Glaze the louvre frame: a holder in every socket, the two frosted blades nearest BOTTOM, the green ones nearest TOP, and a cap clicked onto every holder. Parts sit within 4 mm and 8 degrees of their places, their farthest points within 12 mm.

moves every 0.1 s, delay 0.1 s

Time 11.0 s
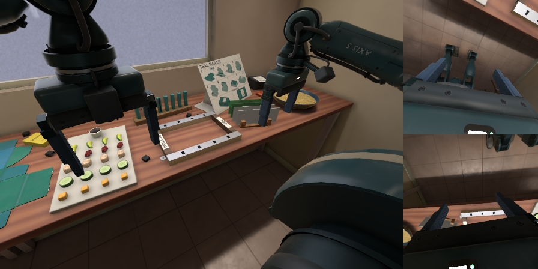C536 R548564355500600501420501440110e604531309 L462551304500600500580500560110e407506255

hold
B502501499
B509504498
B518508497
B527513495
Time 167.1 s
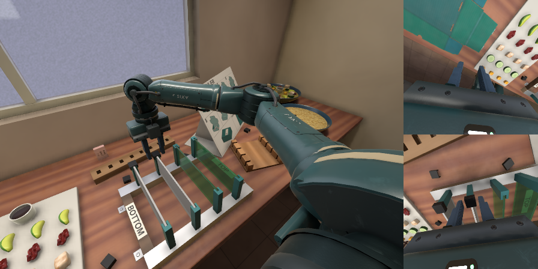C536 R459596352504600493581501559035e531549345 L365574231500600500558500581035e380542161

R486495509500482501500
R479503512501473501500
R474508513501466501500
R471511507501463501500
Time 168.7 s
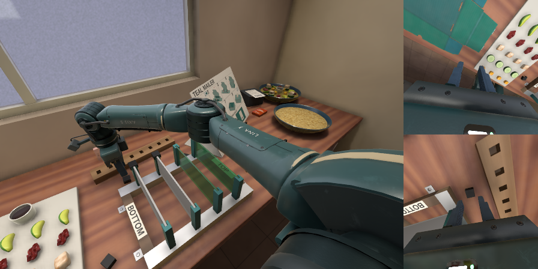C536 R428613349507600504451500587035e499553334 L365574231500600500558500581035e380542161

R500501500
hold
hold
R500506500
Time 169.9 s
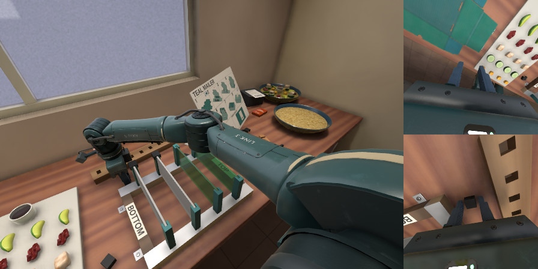C536 R428625349507600504452500588035e498559333 L365574231500600500558500581035e380542161

R500500500500499500465
hold
hold
hold
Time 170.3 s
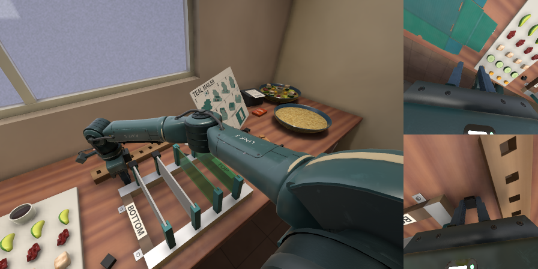C536 R428625349507600504451500587023e498559333 L365574231500600500558500581035e380542161

hold
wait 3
R500491500
R500480500500501500500
R502466501500503500500
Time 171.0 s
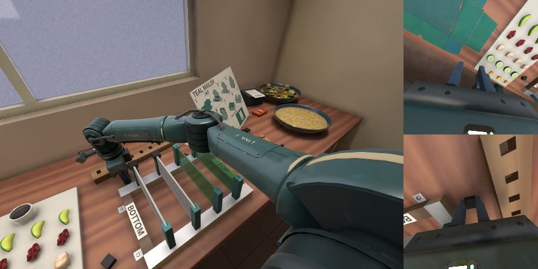C536 R428624349507600504451500587023e499558333 L365574231500600500558500581035e380542161

R506458504500506500500
R511458507500511500500
R516465509500516501500
R517473511499518501500
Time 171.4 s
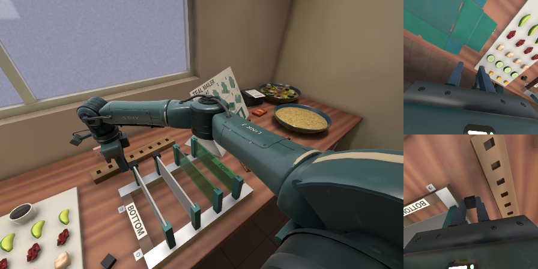C536 R432606351507600504462499593023e504549337 L365574231500600500558500581035e380542161

R518480512499518500500
R518485512500518500500
R518488512500519501500
R519490511500519500500
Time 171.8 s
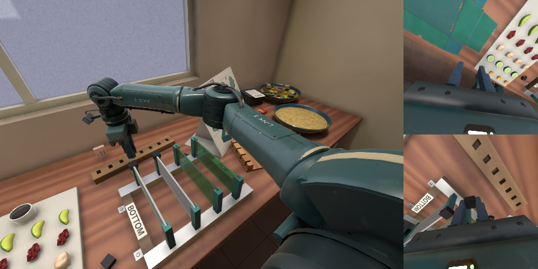C536 R439599356506600502485499599023e509547340 L365574231500600500558500581035e380542161

R519492511500518500500
R518492511500518500500
R518492510499519500500
R519492509499519500500
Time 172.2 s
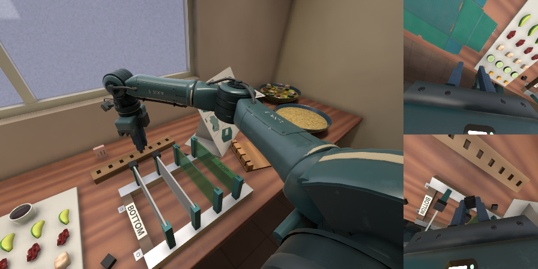C536 R446595361506600500513499599023e517545343 L365574231500600500558500581035e380542161

R520493507500518500500
R520493506500518500500
R520492505500518499500
R521492504499518499500
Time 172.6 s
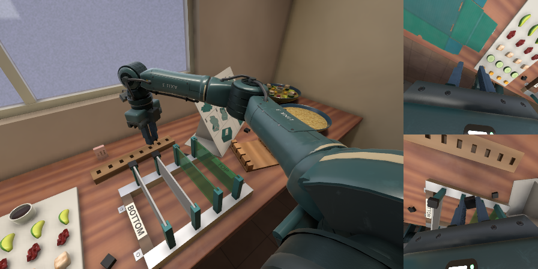C536 R455592364505600498539500592023e524545345 L365574231500600500558500581035e380542161

R521492501499518499500
R522492499499519500500
R523492497500519499500
R524494496500518499500
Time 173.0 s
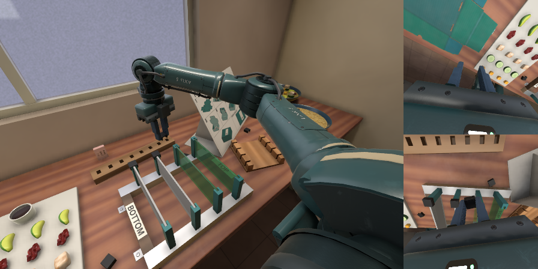C536 R464588365505600495563500578023e533544346 L365574231500600500558500581035e380542161

R522497496499517499500
R515503497499512499500
R508507498500507499500
R503507499
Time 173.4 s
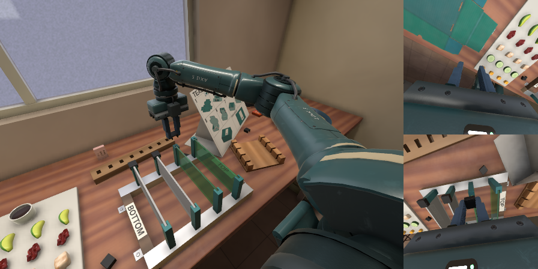C536 R473587363505600494579500561023e542544346 L365574231500600500558500581035e380542161

R501505500
hold
hold
hold
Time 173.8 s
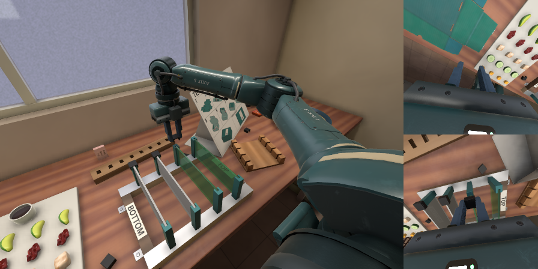C536 R473589363505600494581500559023e543545346 L365574231500600500558500581035e380542161

R499510501
R499519501500500501500
R500522501
R501518500
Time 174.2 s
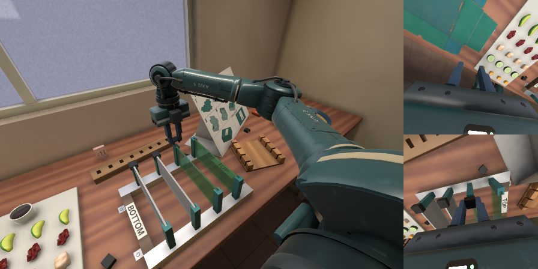C536 R473594363504600494581500559023e543548346 L365574231500600500558500581035e380542161

R500516499
R500515499
R500514500
R500516500
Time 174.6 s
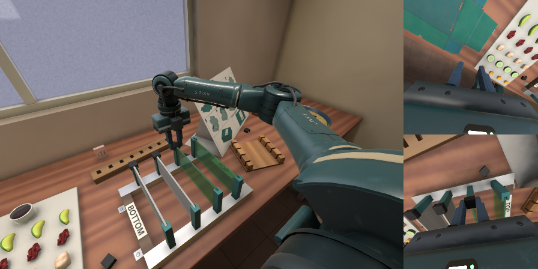C536 R473598364504600494581500559023e544549346 L365574231500600500558500581035e380542162

hold
hold
R501509500
R501504500
R501502500
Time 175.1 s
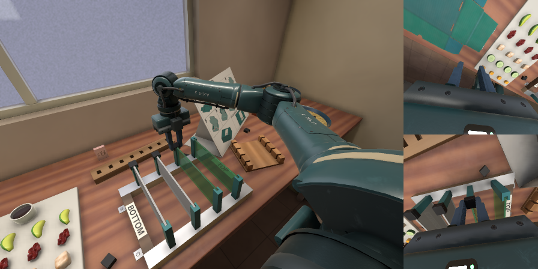C536 R473598363504600494581500559023e543549346 L365574231500600500558500581035e380542162

hold
hold
hold
R500500500
R500498500
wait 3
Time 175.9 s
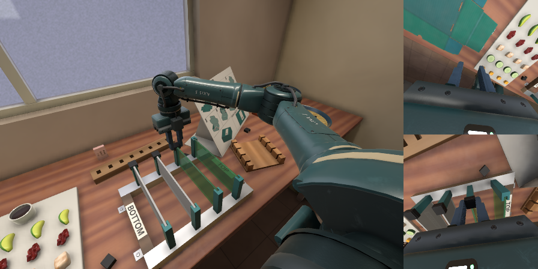C536 R473598363504600494581500559023e544549346 L365574231500600500558500581035e380542161

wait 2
R500500500500500500512
R500502500
hold
R500501500
R500499500
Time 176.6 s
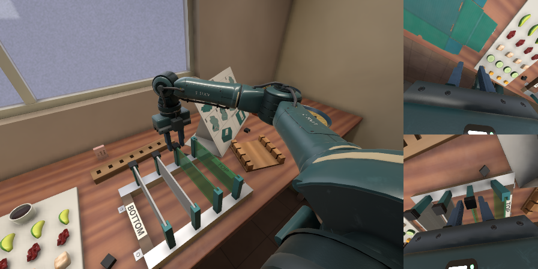C536 R473598363504600494581500559035e544549346 L365574231500600500558500581035e380542161

R500497500
R500491500
R499486501500499499500
R496489505499495497500
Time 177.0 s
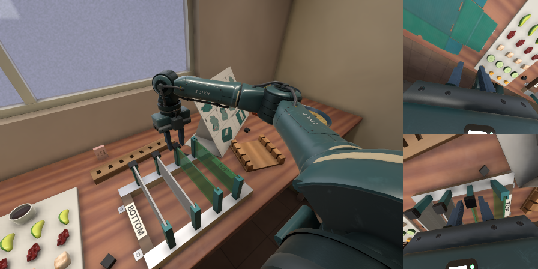C536 R473597363504600494581500559035e544548346 L365574231500600500558500581035e380542161

R493496510497490494503
R491503514496487492500
R491508516496486491500
R494510516495485491500
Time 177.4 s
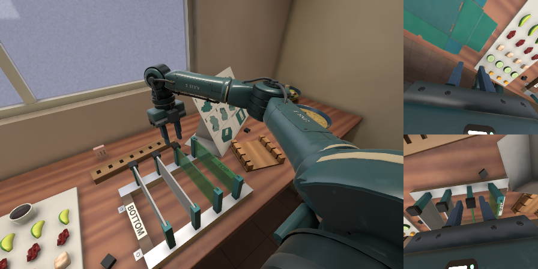C536 R470595368515598491571496570038e531546345 L365574231500600500558500581035e380542161

R499510515495485491500e469495495 Le500501500
R504509514494486492500e475494495
R509509514494486492500e478497495
R514511514493486492500
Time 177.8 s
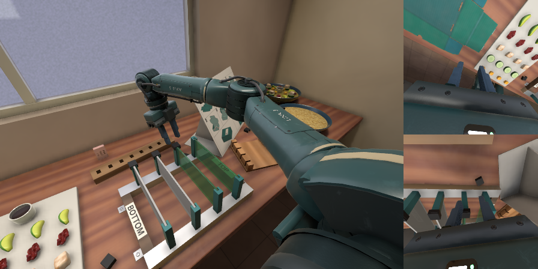C536 R471599374530595487554495584038e519544343 L365574231500600500558500581035e380542161

R517514513493487492500
R516522511494489494500
R512526508495492495500
R506523504497495497500
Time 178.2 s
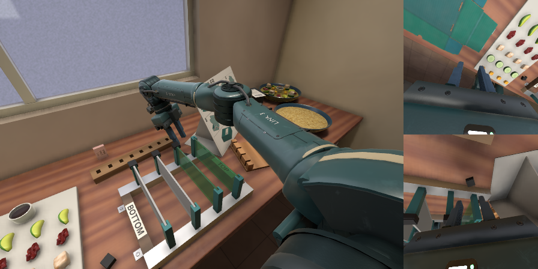C536 R477606379542589484537499593038e512549341 L365574231500600500558500581035e380542161

R502516502
R500510501
R500505501
R500502500
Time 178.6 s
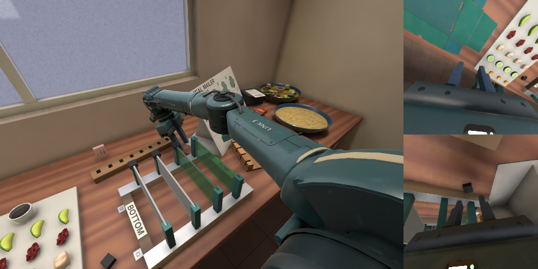C536 R478612380544588484535500594038e511551340 L365574231500600500558500581035e380542161

hold
hold
hold
R499506500
R499513499
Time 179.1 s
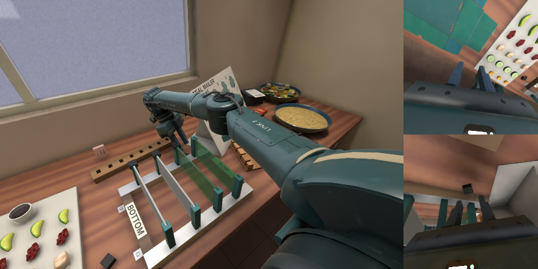C536 R478613380544588484535500594038e511552340 L365574231500600500558500581035e380542161

R500520499
R500522500
R500520500
R500514500
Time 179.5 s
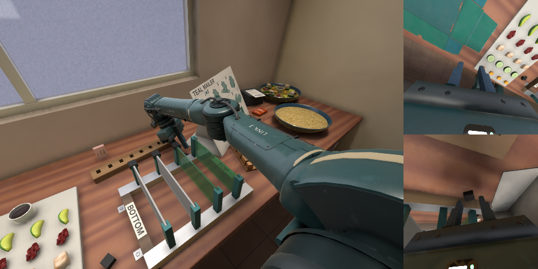C536 R478620379544588484535500594038e509555339 L365574231500600500558500581035e380542161

R500508500
hold
hold
R500499500500500500462
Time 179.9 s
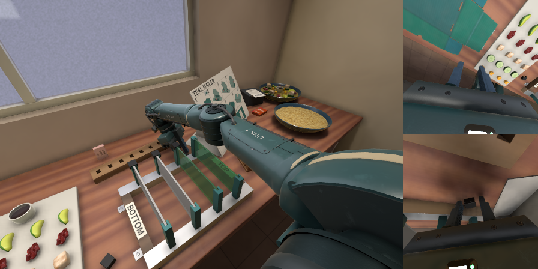C536 R478624379544588484535500594038e507558338 L365574231500600500558500581035e380542161

hold
hold
hold
hold
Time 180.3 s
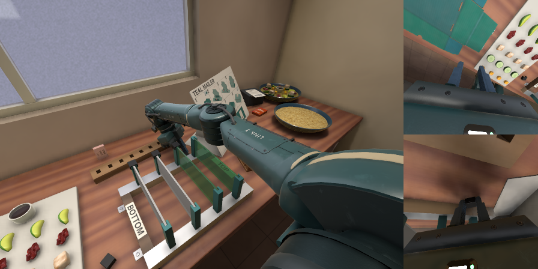C536 R478624379544588484535500594024e507558338 L365574231500600500558500581035e380542161

hold
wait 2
R497497501500496500500
R494494503500492501500
R491495504500487501500
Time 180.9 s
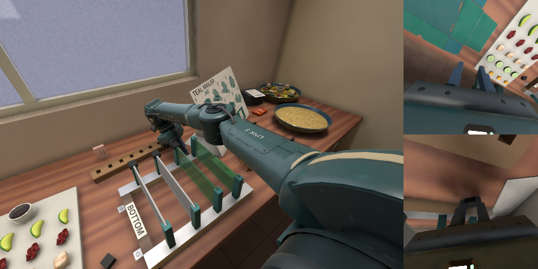C536 R477623379545588485531500595024e507557338 L365574231500600500558500581035e380542161

R489499504500484501500
R488500504501483501500
R488500505501483500500
R488500505500482499500
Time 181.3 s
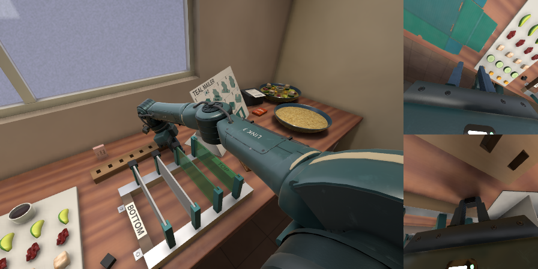C536 R473622381545589497509499600024e505556337 L365574231500600500558500581035e380542161

R488501505500483499500
R490503504500486499500
R493506503500490500500
R496505501500494500500
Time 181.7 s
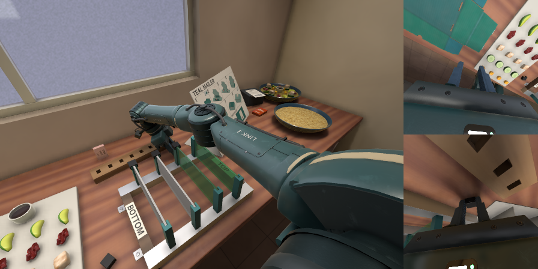C536 R468623383546588507486500599024e501556335 L365574231500600500558500581035e380542161

hold
hold
hold
R500500500500501500511
hold
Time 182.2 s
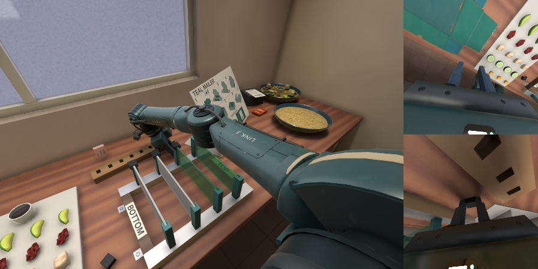C536 R468624383546588508483500599025e500557334 L365574231500600500558500581035e380542161

hold
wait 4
R500499501
R500494500
R500485500
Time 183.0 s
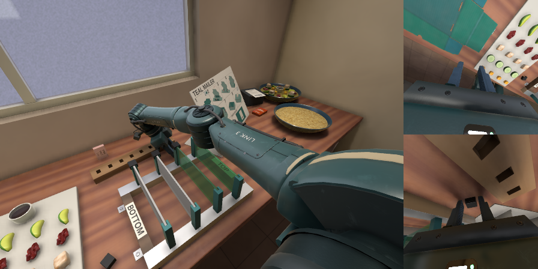C536 R468624383546588508483500599035e500557334 L365574231500600500558500581035e380542161

R501475500502505502500
R501467500506514506500
R501467500509524510500
R501472500511532513500
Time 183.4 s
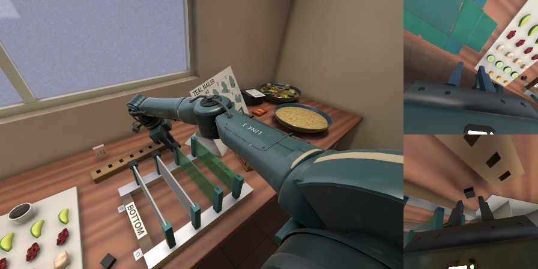C536 R468614383543590508492495600035e506551338 L365574231500600500558500581035e380542161

R501479500512536514500
R502484500511539514500
R502488499509540514500
R501490500507540514500
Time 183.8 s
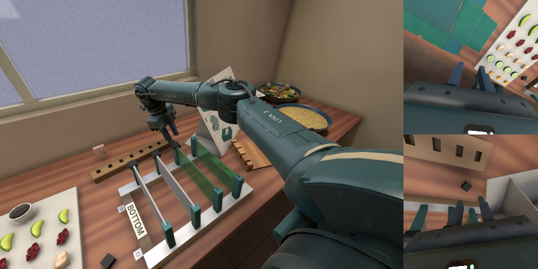C536 R468604384528596505544483588035e518545343 L365574231500600500558500581035e380542161

R500495500505540513500
R501502500503541513500
R501512500501537512500
R501522501500529509500
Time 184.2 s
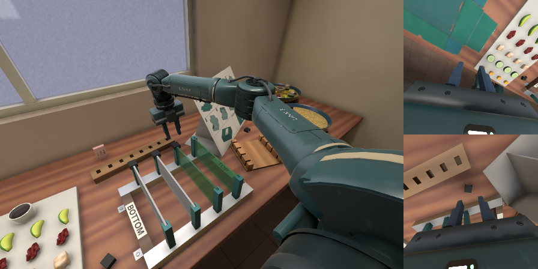C536 R469602384510600502588490547035e529545345 L365574231500600500558500581035e380542161

R500526500500519506500
R500522500500510503500
R500515500
R501509500500501500500
